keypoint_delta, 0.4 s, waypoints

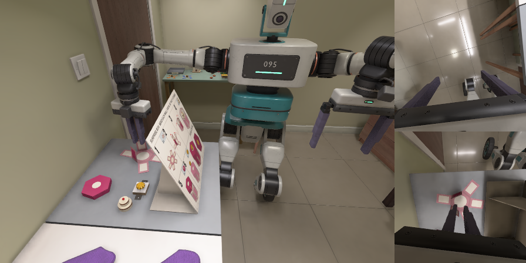R -234 427 593, 0 100 0, 97 0 -26, 20. L 417 341 437, 0 100 0, -98 0 22, 128. Base. Camera 512, -1 55 84, 100 1 0

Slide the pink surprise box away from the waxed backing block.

R502518501499500503499500503 L500500500 B500500500
